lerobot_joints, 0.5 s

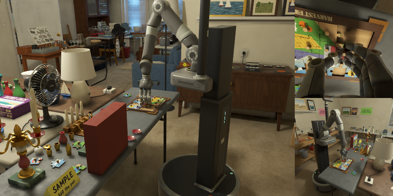R joints -4 38 9 134 -21 13 -89, 409 93 51, -3 4 -100, -41 91 5, 8, tips 0 -16 176, 30 14 177, 0 15 178, -30 14 178. Torso joints 779. Base. Camera -743 1473 722, 60 -72 -34, -77 -63 -2
{"j1.pos": -3.9, "j2.pos": 37.5, "j3.pos": 9.4, "j4.pos": 133.7, "j5.pos": -20.8, "j6.pos": 12.8, "j7.pos": -88.9, "grip.pos": 5, "thumb_x.pos": 0.0, "thumb_y.pos": -16.2, "thumb_z.pos": 175.8, "index_x.pos": 30.3, "index_y.pos": 13.6, "index_z.pos": 176.9, "middle_x.pos": 0.0, "middle_y.pos": 14.9, "middle_z.pos": 178.4, "ring_x.pos": -30.3, "ring_y.pos": 14.1, "ring_z.pos": 177.6, "t1.pos": 778.7, "forward.pos": 0.0, "left.pos": 0.0, "turn_left.pos": 0.0}

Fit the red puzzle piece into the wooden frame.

{"j1.pos": -6.6, "j2.pos": 37.5, "j3.pos": 7.2, "j4.pos": 134.4, "j5.pos": -20.4, "j6.pos": 10.2, "j7.pos": -86.6, "grip.pos": 0, "thumb_x.pos": 0.0, "thumb_y.pos": -14.0, "thumb_z.pos": 175.0, "index_x.pos": 30.3, "index_y.pos": 14.2, "index_z.pos": 176.9, "middle_x.pos": 0.0, "middle_y.pos": 11.0, "middle_z.pos": 177.1, "ring_x.pos": -30.3, "ring_y.pos": 14.7, "ring_z.pos": 176.8, "t1.pos": 778.8, "forward.pos": 0.0, "left.pos": 0.0, "turn_left.pos": 0.0}
